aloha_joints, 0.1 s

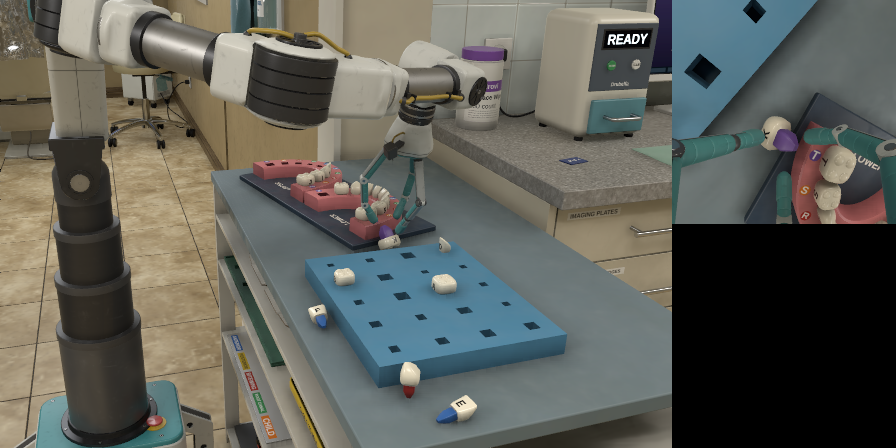R joints 79 54 -85 86 -85 81 107, 537 -219 60, -9 21 -97, -22 95 23, 44, tips 0 -28 199, 25 14 200, -25 14 200. Torso joints 361. Base. Camera 66 -1328 527, 29 88 -37, 95 -31 2
[1.375, 0.939, -1.487, 1.504, -1.476, 1.421, 1.876, 0.25, 0.000, -0.028, 0.199, 0.025, 0.014, 0.200, -0.025, 0.014, 0.200, 0.361, 0.000, 0.000, 0.000]

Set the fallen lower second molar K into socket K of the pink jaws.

[1.337, 0.925, -1.506, 1.494, -1.517, 1.379, 1.856, 0.25, 0.000, -0.029, 0.200, 0.025, 0.015, 0.200, -0.025, 0.014, 0.200, 0.361, 0.000, 0.000, 0.000]
